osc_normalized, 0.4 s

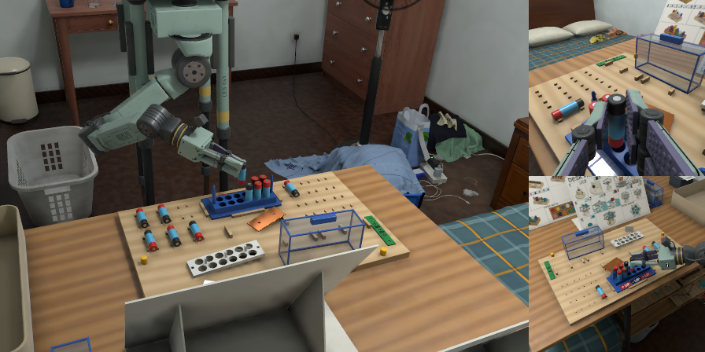R 684 7 128, 61 73 -30, 76 -65 -3, 17. Base. Camera 1818 -359 833, -79 31 -53, 34 94 4

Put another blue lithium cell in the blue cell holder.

[0.047, 0.049, -0.117, 0.033, -0.056, 0.024, 0.79, 0.000, 0.000, 0.000]
